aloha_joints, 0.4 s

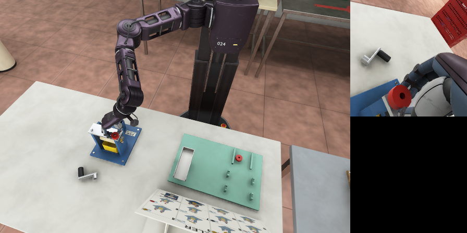R joints 93 57 -111 77 58 -75 101, 553 -441 169, 2 1 -100, 33 -94 -1, 17, tips 7 24 104, 20 56 105, 5 52 104, -9 36 47, -18 35 43. Torso joints 757. Base. Camera 960 -182 860, -60 -3 -80, -9 100 3
[1.615, 0.990, -1.939, 1.339, 1.005, -1.301, 1.771, 0.21, 0.007, 0.024, 0.104, 0.020, 0.056, 0.105, 0.005, 0.052, 0.104, -0.009, 0.036, 0.047, -0.018, 0.035, 0.043, 0.757, 0.000, 0.000, 0.000]

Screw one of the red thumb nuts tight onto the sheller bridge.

[1.618, 0.982, -1.934, 1.328, 1.016, -1.305, 1.762, 0.31, 0.007, 0.020, 0.104, 0.020, 0.061, 0.106, 0.005, 0.057, 0.104, -0.009, 0.036, 0.046, -0.018, 0.035, 0.043, 0.757, 0.000, 0.000, 0.000]
